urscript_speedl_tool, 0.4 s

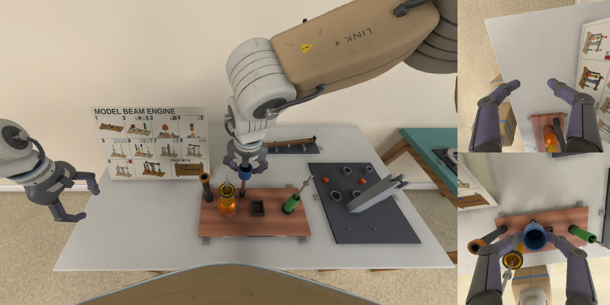R 47 411 262, 4 99 16, 99 -2 -17, 33, tips 0 -24 146, 0 26 146. L -371 434 173, 0 100 0, 8 0 100, 47, tips 0 32 146, 0 -31 147. Base. Head 0 52. Camera 1385, 0 79 62, 100 0 0

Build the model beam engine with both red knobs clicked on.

speedl(in_tool([-0.004, 0.000, 0.024, 0.00, 0.00, 0.00]), a=5) # right
rq_move(218) # right
set_thumb([0.000, 0.000, 0.000]) # right
set_index([0.000, 0.000, 0.000]) # right
speedl(in_tool([0.000, 0.000, 0.000, 0.00, 0.00, 0.00]), a=5) # left
rq_move(161) # left
set_thumb([0.000, 0.000, 0.000]) # left
set_index([0.000, 0.000, 0.000]) # left
set_base([0.000, 0.000, 0.000])
set_head([0.00, 0.00])
